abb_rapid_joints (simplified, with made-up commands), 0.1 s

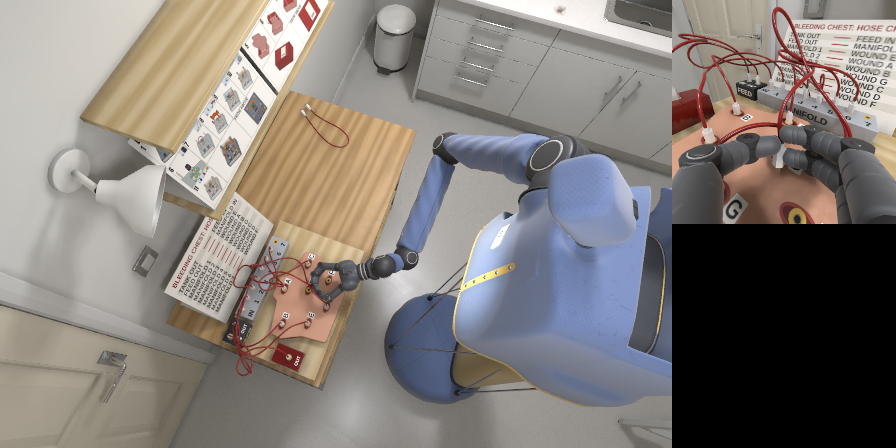R joints 30 31 -95 113 49 -38 116, 614 109 913, 81 47 -35, 51 -86 1, 0, tips 0 -15 159, 15 4 159, -15 9 161. Torso joints 916. Base. Camera 389 439 2438, 14 -35 -93, -93 -37 0
MoveAbsJ [30.5,31.2,-95.4,113.1,48.6,-38.4,116.3], v10, fine, tool0;
g_MoveTo 0.0;
Set_thumb [0.0,-15.2,159.2];
Set_index [15.2,4.1,159.4];
Set_middle [-15.2,9.5,161.3];
Set_torso [915.7];
Set_base [0.0,0.0,0.0];

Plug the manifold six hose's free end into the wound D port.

MoveAbsJ [31.9,29.8,-94.7,110.8,46.1,-39.3,118.8], v200, fine, tool0;
g_MoveTo 0.2;
Set_thumb [0.0,-2.2,151.2];
Set_index [15.2,-3.8,154.6];
Set_middle [-15.2,-3.6,154.3];
Set_base [0.1,0.1,0.0];
